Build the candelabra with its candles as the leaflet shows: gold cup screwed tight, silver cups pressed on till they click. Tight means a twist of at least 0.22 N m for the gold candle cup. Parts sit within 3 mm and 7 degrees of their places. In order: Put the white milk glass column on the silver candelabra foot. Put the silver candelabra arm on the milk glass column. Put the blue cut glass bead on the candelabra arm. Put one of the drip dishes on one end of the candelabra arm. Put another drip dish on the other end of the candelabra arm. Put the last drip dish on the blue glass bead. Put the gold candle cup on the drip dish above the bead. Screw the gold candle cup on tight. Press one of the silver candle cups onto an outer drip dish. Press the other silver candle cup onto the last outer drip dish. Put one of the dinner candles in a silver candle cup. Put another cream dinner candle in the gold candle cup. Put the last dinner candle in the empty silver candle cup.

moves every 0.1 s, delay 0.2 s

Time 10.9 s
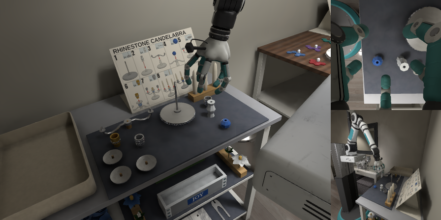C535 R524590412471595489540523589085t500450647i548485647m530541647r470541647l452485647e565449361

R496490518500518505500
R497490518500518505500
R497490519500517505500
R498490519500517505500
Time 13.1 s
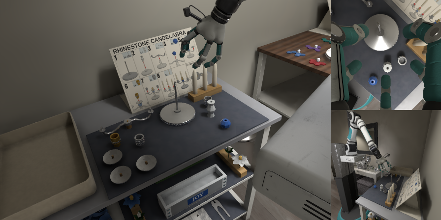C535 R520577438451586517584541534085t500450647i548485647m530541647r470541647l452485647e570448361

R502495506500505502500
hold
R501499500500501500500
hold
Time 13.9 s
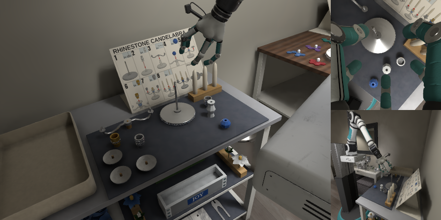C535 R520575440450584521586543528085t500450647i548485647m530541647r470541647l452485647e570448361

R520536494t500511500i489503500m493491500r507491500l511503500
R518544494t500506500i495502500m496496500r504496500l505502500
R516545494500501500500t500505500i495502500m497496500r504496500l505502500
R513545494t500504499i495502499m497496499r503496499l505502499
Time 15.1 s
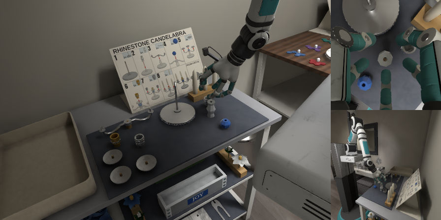C535 R533611436451584521586544527057t500463647i535489647m522530647r479530647l465489647e571465382

hold
R505511497499500499500
R508524495499500498500
R507535496
R503539498t500502500i498501500m499498500r501498500l502501500
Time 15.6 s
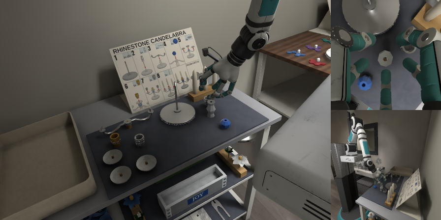C535 R534613436451585520586543527057t500463647i535489647m522530647r479530647l465489647e571466383

R501532499t500506500i495502500m497496500r503496500l505502500
R500521499r503495500
R500513499t500506500i495502500m497496500r503495500l505502500
R500510499t500506500i495501500m497496500r503495500l505501500
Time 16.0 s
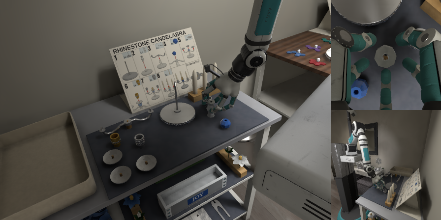C535 R535628435452586520587542527054t500465647i534489647m521528647r479528647l466489647e571477391

R501505499t500506500i495501500m497496500r503496500l505501500
Rt500506500i495501500m497496500r504496500l505501500
Rt500506500i495502500m497495500r504496500l505502500
R500499499t500501500i495502500m497495500r503495500l505502500
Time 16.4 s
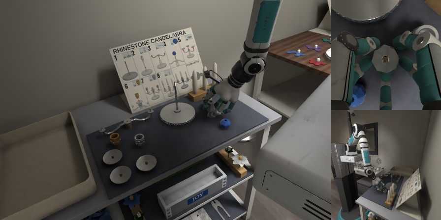C535 R535633435452585520587542527040t500473647i528491647m517524647r483523647l472491647e570482394

Ri495502500m497495500r503495500l505502500
Rt500499499i499500499m496495499r500499499l506502499
Rt500503499i497501499m498498499r502497499l503501499
Rt500508497i491503496m495495496r505493496l508502496
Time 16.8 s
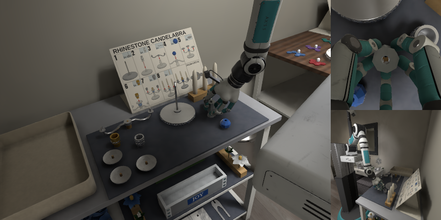C535 R535633435452585520587542527032t500475647i524492648m514519647r486519648l477493647e570481393

Rt500512495i485505493m492490493r509488493l513504493
Rt500513494i483506491m490487491r510486491l516505491
R501497499m491487492
R501486500
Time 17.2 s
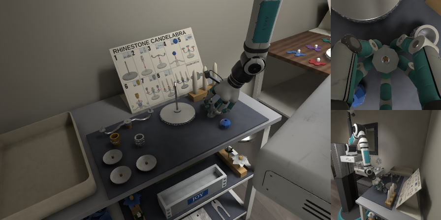C535 R535633435452586520587542527029t500477647i523493647m513518646r487518647l478493647e570482393

R500472500
R496459499i484504492r510487492
R491450500500499500500
R485447501
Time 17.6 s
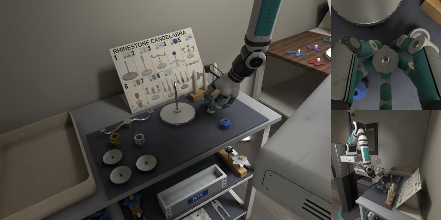C535 R535625435452585520587542527029t500477647i522493647m513518646r487518646l478494647e571477391

R479450502
R472453503500499500500
R467457504
R462461505500499500500
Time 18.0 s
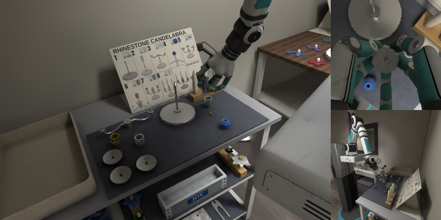C535 R527604436452586520587542527029t500477647i522493647m513517646r487518646l478494647e569461378

R459466506499499500500i484505492l516503492
R460475506499499500500
R463486505500499500500
R474499503
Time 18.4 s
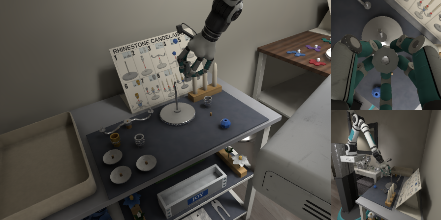C535 R511588438453586519586541529029t500477647i522493647m513517646r487518646l479494647e564454368

R486506502
R495506501
hold
hold
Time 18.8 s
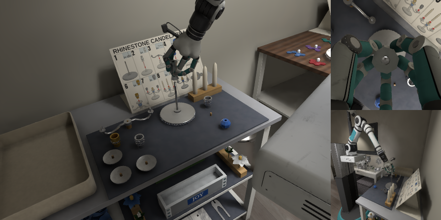C535 R500588439453586518586541529029t500477647i522493647m513517646r487518646l479494647e558456368

hold
R501503499
R501508500m490488493l516502492
R501509500
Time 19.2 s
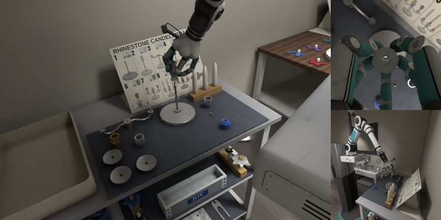C535 R500589439452586519586541529029t500477647i522493647m513517646r487518646l479494647e558456369

R501507500
hold
hold
hold
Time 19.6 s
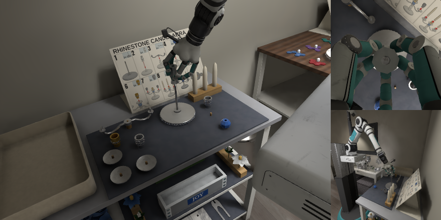C535 R500593439452586518586541529029t500477647i522493647m513518647r487518647l479493647e557458371

R501499499
R501505499
R501517499
R501526499
R501529500
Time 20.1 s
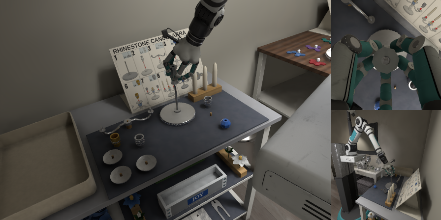C535 R500593439452586519586541529029t500477647i522493647m513518647r487518647l479493647e557459371

R501530499
R501531499
R501530499
R501530499
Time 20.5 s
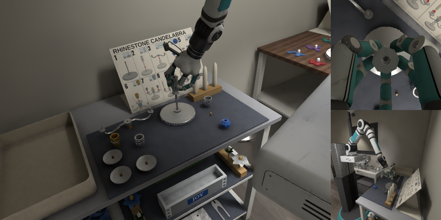C535 R500606439452586518586541529029t500477647i522493647m513518647r487518647l479493647e554466378

R501528499
R501522500
R501515500
R501510499
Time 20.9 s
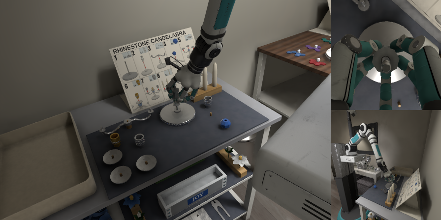C535 R500619439452586518586541529029t500477647i522493647m513518647r487518647l479493647e551476384

R501506499
Ri484503492m491487492l516502492
hold
hold
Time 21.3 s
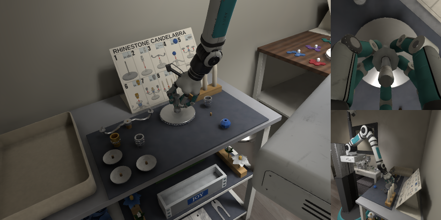C535 R500625439452586518586541529029t500477647i522493647m513518647r487518647l479493647e550480386

Rt500506497i492502496m495494496r505494496l509501496
R501498499t500501500i500501500m499500500r499500500l501500500
Rt500499500i501500500m500501500l499500500
R501498499r500501500
Rt500499500m501500500r500501500l500500499
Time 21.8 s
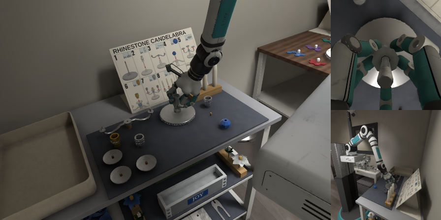C535 R500625439452586519586541529030t500476647i523493647m514518647r487518647l478493647e550480386

Ri501500499m501501499l499499499
R501498499t500495499i504498499m503504499r497504499l495498499
R501495499t500492499i508497499m505508499r495507499l491496499
R501484499t500491500i509497500m506508500r494508500l491496500
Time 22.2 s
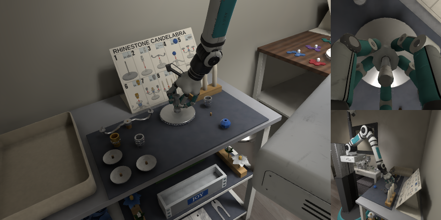C535 R500625439452586519586541529033t500475647i524493647m515519647r485520647l476493647e550479386

R500470500t500494500
R500456500
R501449499i501499500l499500500
R501445499500499500500
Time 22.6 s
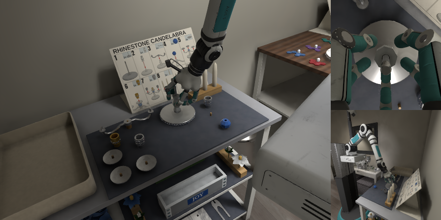C535 R500618439452586519586541529051t500466647i532490646m520527646r480527647l468489646e551474383

R498447498500497501500t500499500i501500500m500501500r499501500l499500500
R483458495499493501500i501500500
R467472492499489501500
R455490490500487502500
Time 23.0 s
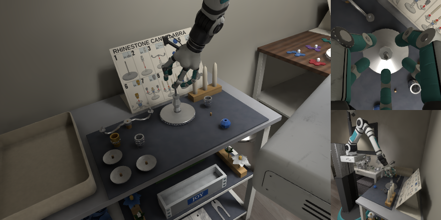C535 R500596439451585518585542531054t500465646i534489646m521528646r479528647l467489646e556460373

R451504488500487503500
R451514487500487503500
R452518488501487502500
R454522489500486502500
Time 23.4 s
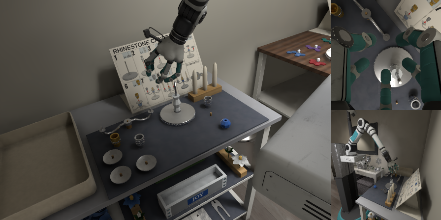C535 R482590434447585509578544545055t500464646i534489646m521529647r479529647l466489646e550461371

R455525489500486503500
R458529490500487503500
R462531491501488503500
R473528493501490503500
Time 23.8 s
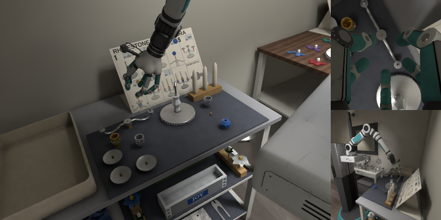C535 R462600429445583498566546560055t500464646i534489646m521529647r479529647l466489646e539473375

R484522496500493502500
R494512498
R500504500500499501500
hold
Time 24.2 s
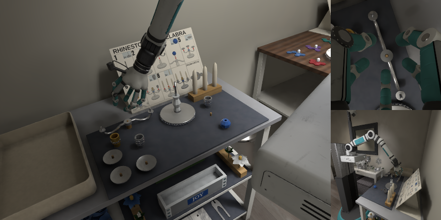C535 R449612425443582489555547569055t500464646i534489646m521529647r479529647l466489646e530487378

R502499500
hold
hold
hold
R502499501
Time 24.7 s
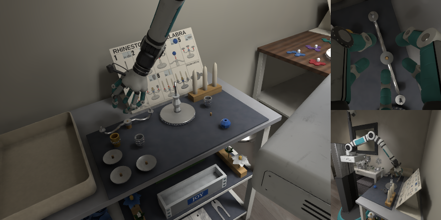C535 R448613425443581489554547570055t500464646i534489646m521529647r479529647l466489646e530488378

hold
hold
R501498499
hold
R501501499501500498500
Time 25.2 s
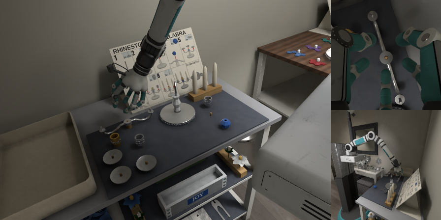C535 R448613425443581489554547570055t500464646i534489646m521529647r479529647l466489646e530488379

R501506499501500493500
R500511499502500488500
R500513499503500485500
R500514498503500484500
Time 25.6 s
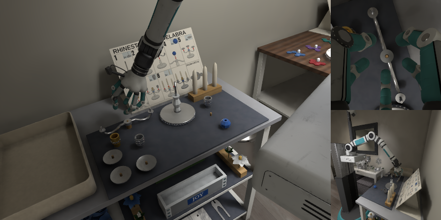C535 R449615425449585490557543570055t500464646i534489646m521529647r479529647l466489646e529489378

R500515499503500483500
R500515499503500483500
R500515499503501483500
R500515499503501484500
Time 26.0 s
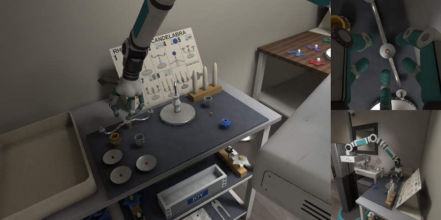C535 R449622425470595494565525572055t500464646i534489646m521529647r479529647l466489646e523494375

R500515499503500484500
R501513500503500486500t500503500i497501500m498497500r502497500l503501500
R501510500502500491500t500505500i496501500m497496500r503496500l504501500
R502508500501500496500i496501500r503496500
